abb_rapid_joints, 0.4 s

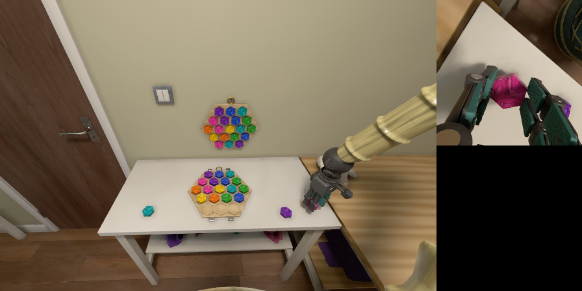R joints 161 35 -26 133 -60 -24 9, 449 -500 67, 0 0 -100, -18 98 0, 43. Torso joints 597. Base. Head -13 36. Camera 135 -21 661, 79 -18 -59, -23 -97 0
MoveAbsJ [161.4,35.4,-25.8,132.5,-59.8,-24.5,8.8], vmax, fine, tool0;
g_MoveTo 43.3;
Set_torso [597.2];
Set_base [0.0,0.0,0.0];
Set_head [-13.0,36.3];

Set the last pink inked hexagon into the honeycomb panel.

MoveAbsJ [156.7,27.4,-15.5,136.1,-55.6,-21.4,21.4], vmax, fine, tool0;
g_MoveTo 35.5;
